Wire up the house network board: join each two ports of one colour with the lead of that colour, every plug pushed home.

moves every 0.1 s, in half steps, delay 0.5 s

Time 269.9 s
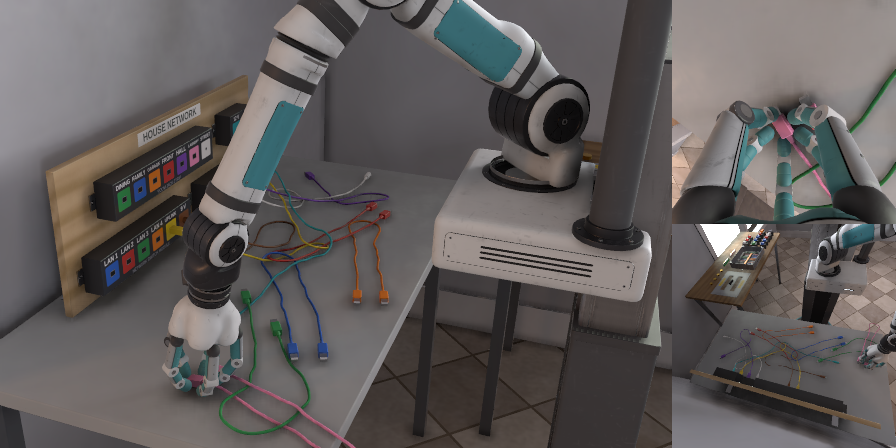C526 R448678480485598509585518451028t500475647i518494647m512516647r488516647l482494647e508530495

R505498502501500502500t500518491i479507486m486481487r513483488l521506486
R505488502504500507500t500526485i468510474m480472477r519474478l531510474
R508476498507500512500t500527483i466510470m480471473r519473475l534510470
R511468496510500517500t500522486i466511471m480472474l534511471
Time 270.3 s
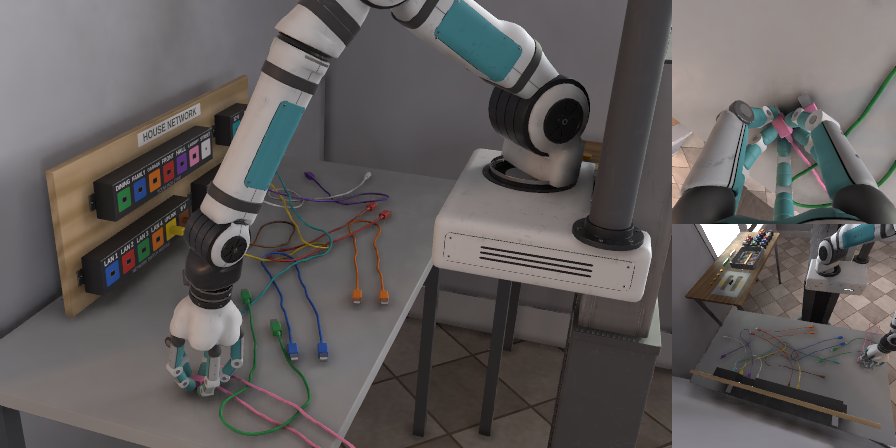C526 R448678480485598509585518451028t500475648i514496648m512516647r487517647l485495648e508529495

R510468494510500517500r518476477
R507474496507500512500r518476478
R506484499504500507500
R503492501
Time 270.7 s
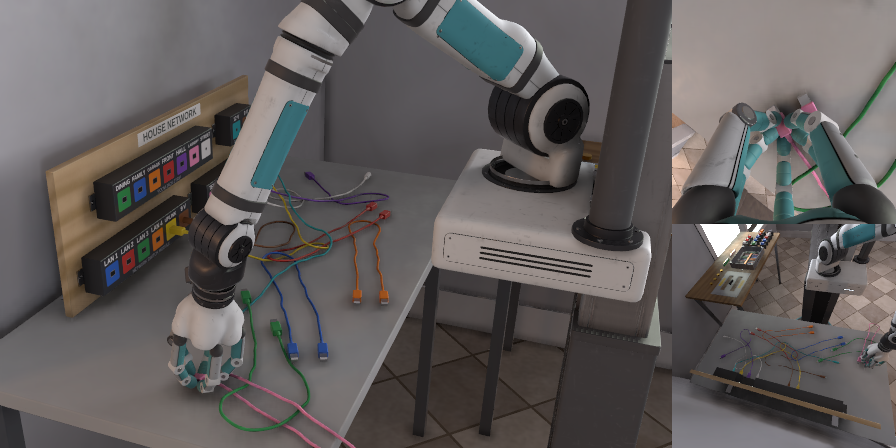C526 R449676480480597512584524452017t500481645i513496647m509512645r490512644l487495646e511527494

hold
hold
hold
R502468495498528497500
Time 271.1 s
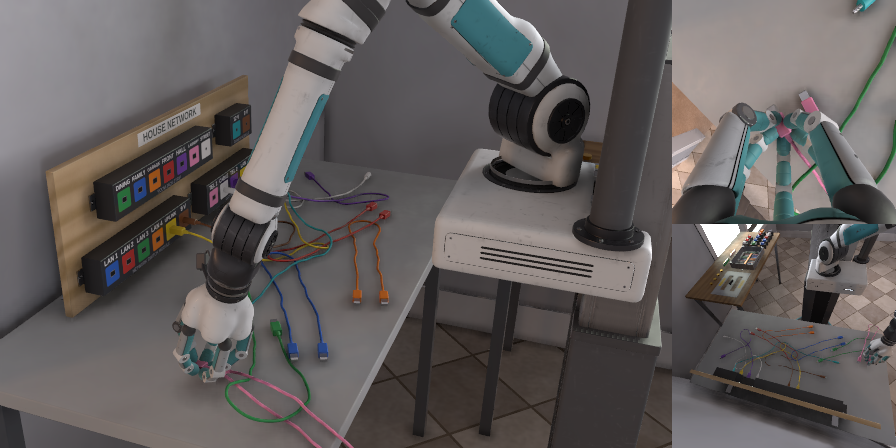C526 R450670479470594517582534453017t500481645i513496646m509512645r491512644l487495646e515523492

R499438487494556494500t500528480i461513462m477469466r522471469l539513462
R499414478491578491500m476468466
R500402475488590491500i461513461l539513461
R499394473487596493500r522471469
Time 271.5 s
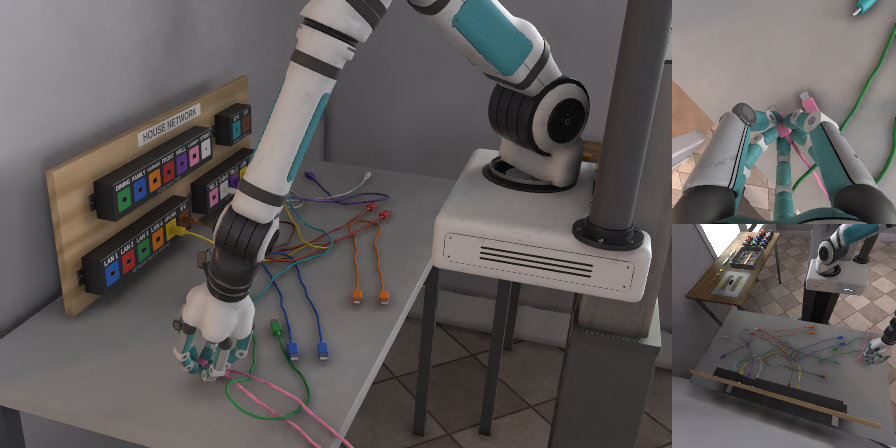C526 R450670479470594517582534453017t500481645i513496646m509512645r491512644l487495646e515523492

R498394476485598494500
R498396480487600498500
R500402484488600500500
R504410486491598500500
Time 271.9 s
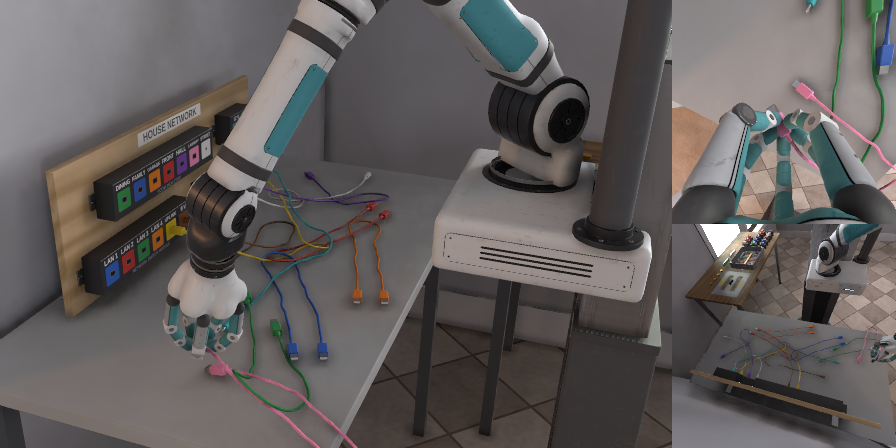C526 R450654475487596523547527416016t500481645i512496646m509512644r491512644l487495646e520518493

R505416493496598500500
R507424496500600500500
R509430500500600500500
R510432501499598498500
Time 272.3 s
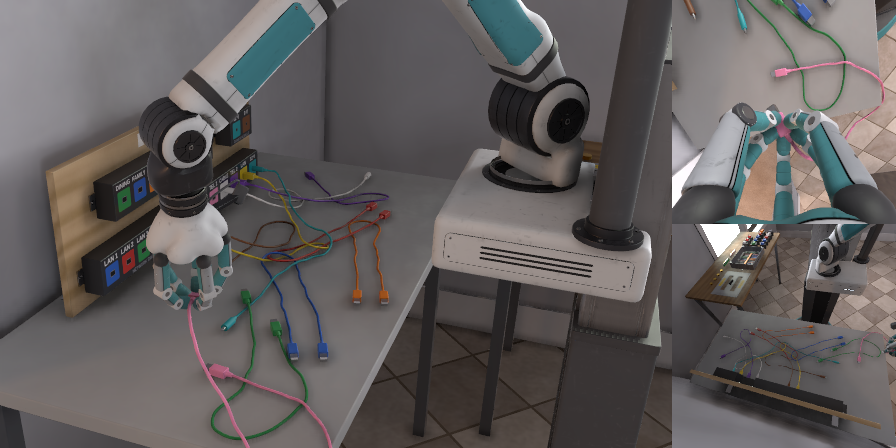C526 R450632470503599517477517404016t500481645i512496646m509512644r491512644l487495646e524513497

R510430501499598498500
R512432500501598497500
R512432500501598497500
R510432501499598498500
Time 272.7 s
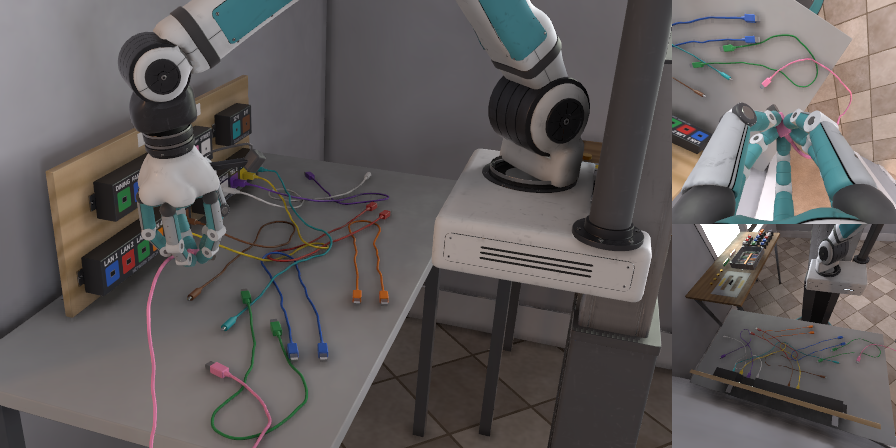C526 R451615468513599509418515445016t500481645i512496646m509512644r491512644l487495646e528510501

R513432502499600498500
R513432502499600498500
R513430502499598498500
R513432499499598498500
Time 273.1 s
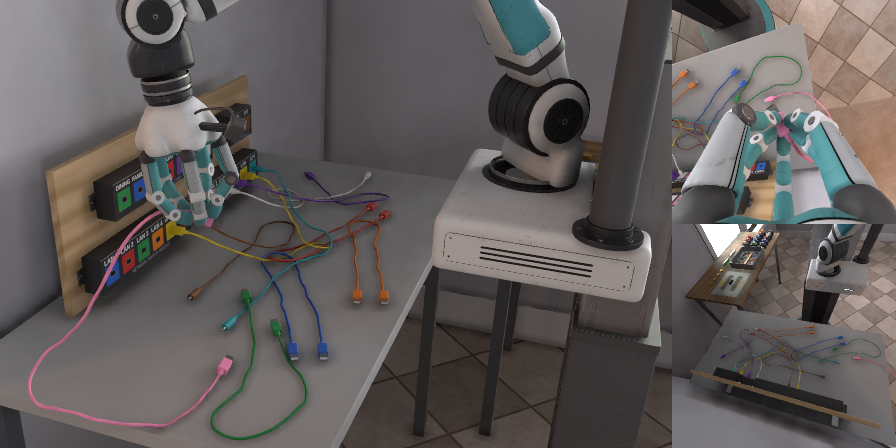C526 R453601467516599497403517515016t500481645i512496646m509512644r491512644l487495646e533506505

R514432501500598500500
R516430516500598500500
R521432538497598499500
R526440572497586499500
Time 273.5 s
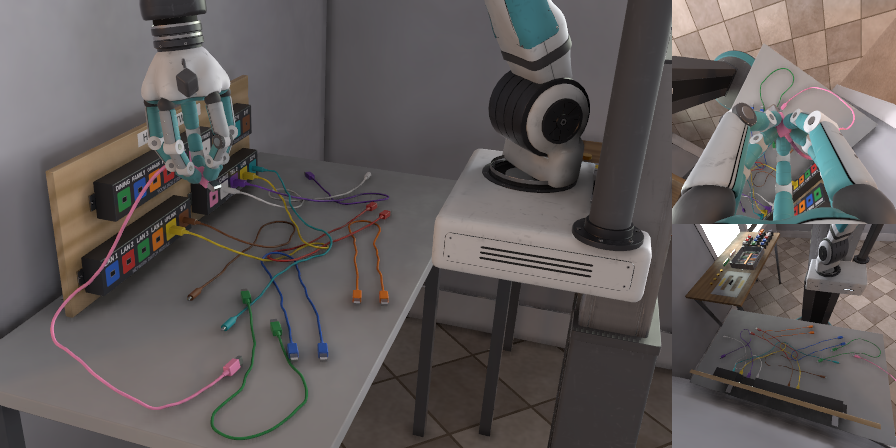C526 R455586467511598486439518577016t500481645i512496646m509512644r491512644l487495646e542501510

R532448603500572500500
R534456618500560500500
R533462621500552500500
R534466623502548499500
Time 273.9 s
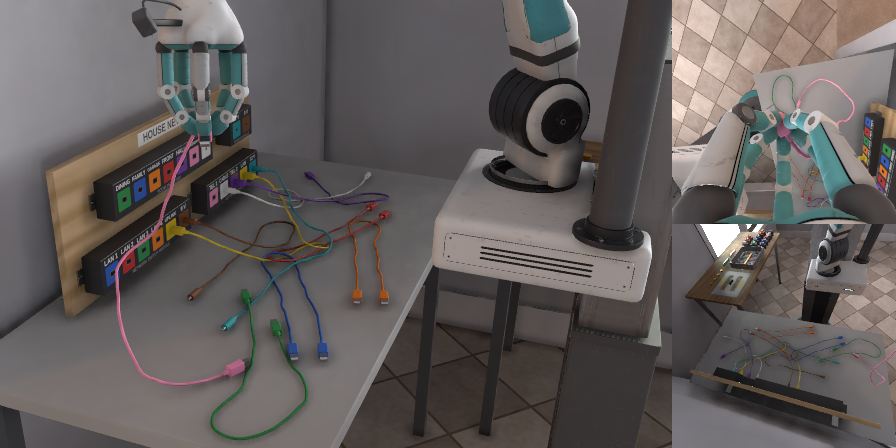C526 R458571471499598481507519598016t500481645i512496646m509512644r491512644l487495646e555497515

R533468617502544499500
R522480577502528499500
R508494530502510499500
hold
